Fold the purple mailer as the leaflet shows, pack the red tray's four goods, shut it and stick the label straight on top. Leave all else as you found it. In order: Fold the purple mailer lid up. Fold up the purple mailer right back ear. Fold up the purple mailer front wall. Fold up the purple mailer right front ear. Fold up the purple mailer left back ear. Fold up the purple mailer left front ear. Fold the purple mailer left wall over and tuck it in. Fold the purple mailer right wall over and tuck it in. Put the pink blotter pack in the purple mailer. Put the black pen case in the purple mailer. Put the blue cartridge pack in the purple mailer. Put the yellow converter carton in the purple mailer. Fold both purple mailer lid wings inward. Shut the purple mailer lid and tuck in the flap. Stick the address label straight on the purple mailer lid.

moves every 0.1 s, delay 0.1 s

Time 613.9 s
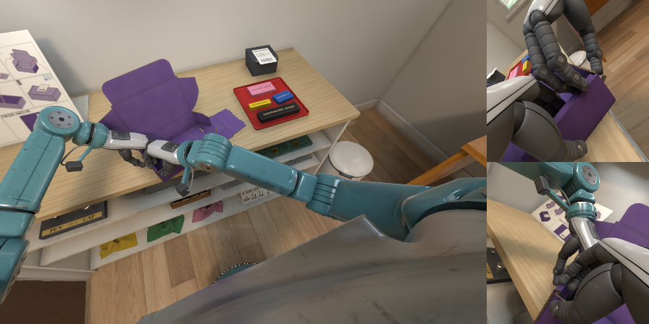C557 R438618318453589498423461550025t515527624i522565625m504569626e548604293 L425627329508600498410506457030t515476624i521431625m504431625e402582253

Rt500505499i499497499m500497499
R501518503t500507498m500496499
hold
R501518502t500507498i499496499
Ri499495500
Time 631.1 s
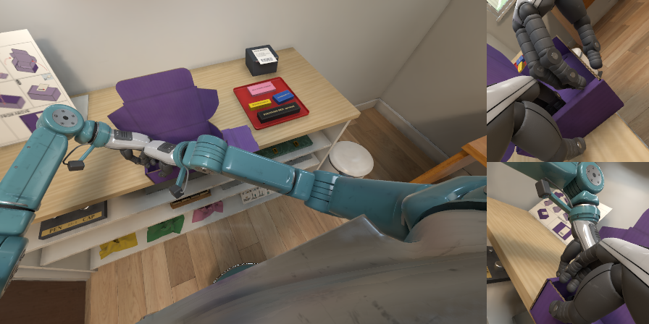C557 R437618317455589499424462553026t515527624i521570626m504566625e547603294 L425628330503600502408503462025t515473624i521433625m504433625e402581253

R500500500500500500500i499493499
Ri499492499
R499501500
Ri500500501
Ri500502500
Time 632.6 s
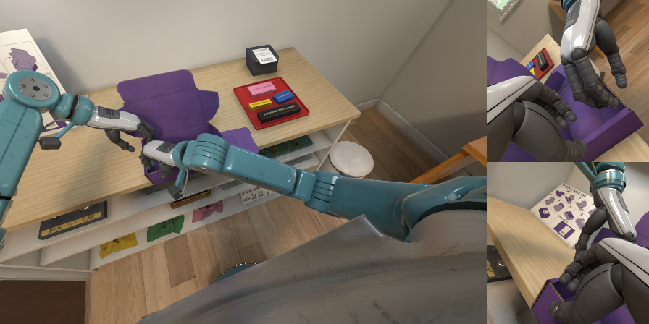C557 R441612314456590498424465555029t515525624i521569626m504569625e549603294 L426608331500600501408501461032t515477624i521430626m504430625e399575255

R545490510491510502500t500494500i500505500m500505500 L514497502504502500500t500504500i500496500m500496500
R548493513491510502500t500492500i500507499m500507500 L515499502504502500500i500497500
R548493512491510502500t500497500i500502499m500503500 L514499501504502500500t500504500i500496500m500496500
R548494512491510502500t500492500i500508500m500508500 L514499501504502500500
R547495512491511503500t500496500i500503500m500503500e541495493 L516499502504501500500t500504500i500496500m500496500
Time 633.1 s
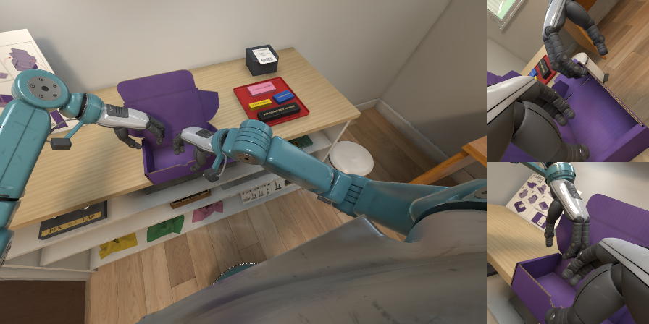C557 R466608320452587492438472573049t515515624i521579625m504579625e569604291 L434607332500600509407503464042t515482624i521424625m504424625e401577255

R545498513491511504500t500492500i500508500m500508500 L518500504504501500500t500504500i500497500m500497500
R542502513491512506500t500489500i500510500m500511500 L520501505505501500500t501505500i500496500m500496500
R539505513491513507500t500484500i500514500m500516500 L522501506506500499500t501505500i500496500m500496500
R537507512491514508500t500485500i500514500m500514500 L524501507507499499500i500496500m500496500
R536508512491514509500 L524502507507499499500t500505500i500495500m500495500
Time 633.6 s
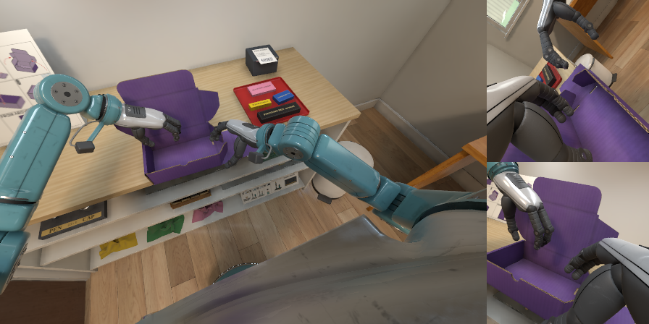C557 R487608327440579490459480589083t515498624i521595625m504596625e589602282 L445607335500598518407507465054t515488624i521419625m504419625e404580255

R537508512491514509500 L524503507507500499500
R537508513491515508500 L524502507507500498500t500505500i500495500m500495500
R528511511492515509500 L526503508507499498500
R513516508493514510500 L529505509508499499500t500503500i500497500m500497500
R501520506494514511500 L532506510509499500500
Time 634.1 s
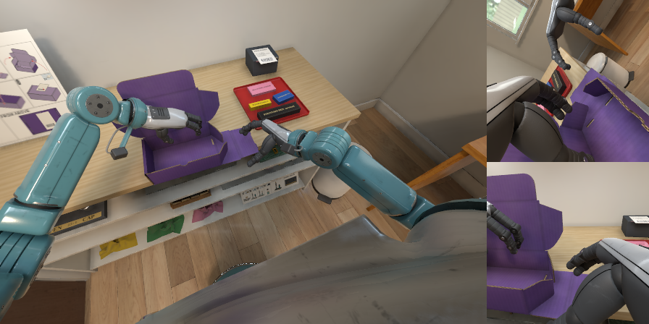C557 R502613333425566496486491599092t515493624i521600625m504600625e597601267 L458609340502595531407514465065t515493624i521413625m504413625e410585256

R495522505495514511500 L533508510510499499500
R493523504495515511500 L534508510510499499500
R492523504495515511500 L534508510510498499500
R494518503497511508500 L526505508508498499500
R497509501499505504500 L513503503
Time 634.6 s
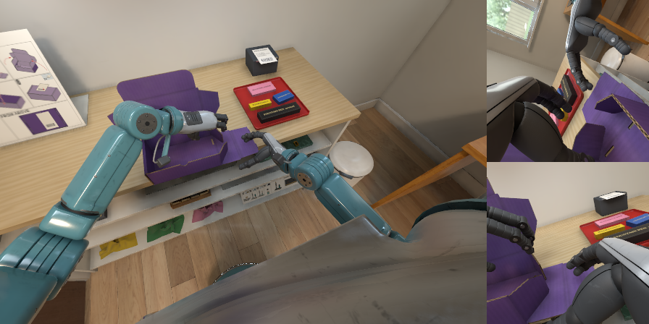C557 R499624336415551510512500599092t515493624i521600625m504600625e582609250 L475612346502588547408520466067t515494624i521412625m504412625e420590256

hold
hold
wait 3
L500499499
hold
hold
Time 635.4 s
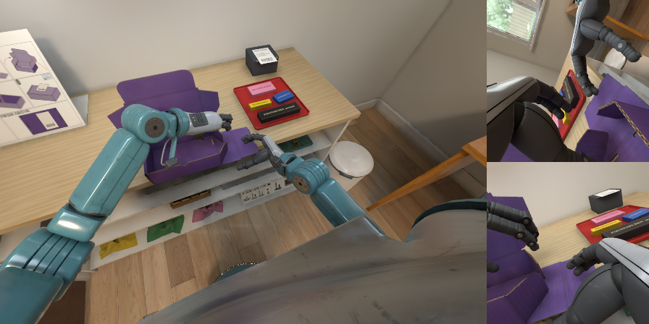C557 R498624336414550511513500599092t515493624i521600625m504600625e581610250 L476612346502588547408521466067t515494624i521412625m504412625e420591256

hold
R498507501 L499515501499500503500
R497514500 L498529501499500505500
R497514500 L498532501499500505500
R499511500 L499526501499500504500
R500508500 L501522501499500503500
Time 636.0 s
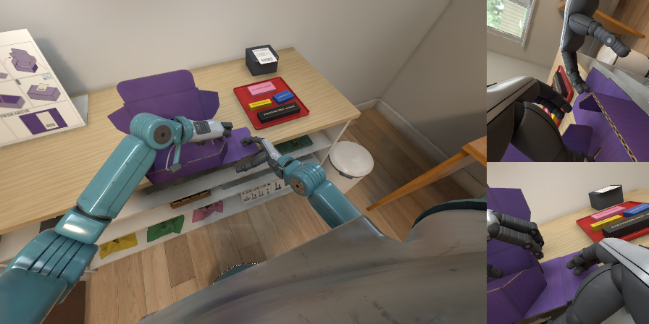C557 R497629336414550511513500599092t515493624i521600625m504600625e580610249 L475622346497589546407515465067t515494624i521412625m504412625e422592255

R500509500 L500519500499500503500
L493512498499500501500
L486505495500500499500
R499506499 L483500494501500497500
L482499494501500496500
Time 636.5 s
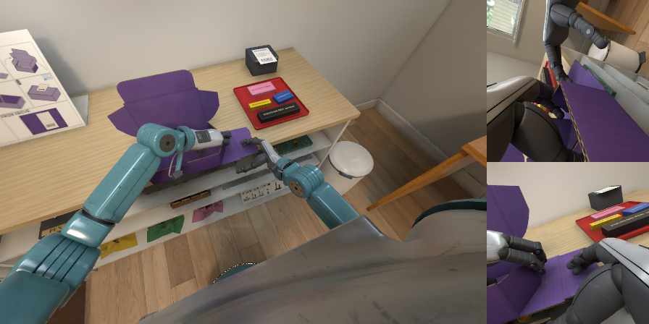C557 R497630337414550513513498599091t515493624i521600625m507599625e580610249 L472629345495589545407513465067t515494624i521412625m504412625e420594253

Rm496502501 L484499494502500495500
L487500495503500493500
Rm495502501 L491503497504500489500
L495505499504500488500
Rm494502500 L497507500502500492500
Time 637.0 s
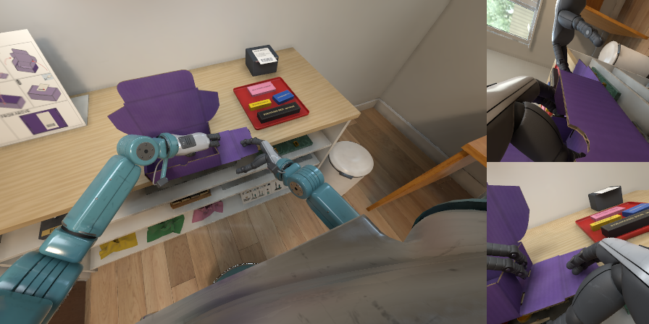C557 R497630337414550513513497599092t515493624i521600625m507600625e580610249 L466628343508586550410528467067t514493624i521412625m504412625e415597246

L498508501t502502500
Rm493501500 Lt503502500
Lt503503500
R500505499m492501501 Lt504503500
R503499494496500500500 Lt504504500
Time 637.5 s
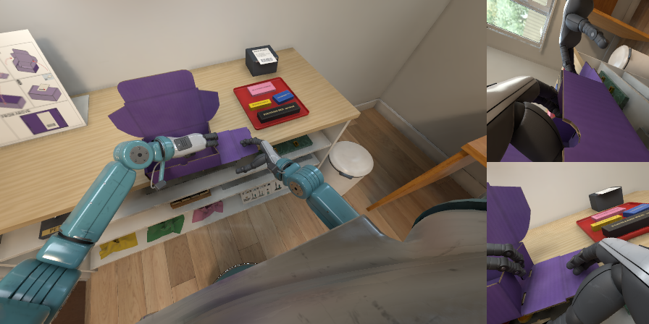C557 R497630337414549513513497599092t515493624i521600625m505601625e580610249 L465628343511585551411531467066t513493624i521412625m504412625e415597246

R506493487495500501500 Lt505504501i500501500
R512493479491500506500 Lm500501500
R516497475487500510500m497497500 Lt505505501
R517504478486501513500m499498499
R514512483487502513500m500497499
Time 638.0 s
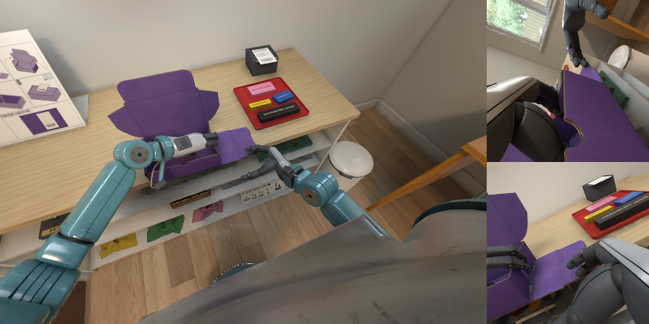C557 R503628326409540506513515598092t515493624i521600625m498601626e589605242 L465627343511585551411531467066t514493625i521412625m504412625e415597246

R510520493488505513500m505499499 Lt505505500
R505525502490506512500m505500500
R497517512494505508500m504501500 Lt505506500
R490505518 Lm500499500
R489495517500500499500 Lt506506500m500499500
